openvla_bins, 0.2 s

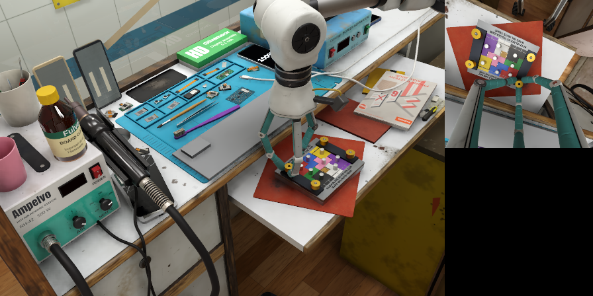R 134 37 842, 8 75 65, -80 44 -41, 12, tips 0 -11 199, 10 7 199, -12 7 200. Base. Camera 1339, -8 -75 -65

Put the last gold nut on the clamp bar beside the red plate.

127 127 127 126 97 99 0 128 121 130 139 131 132 118 134 133 128 128 128
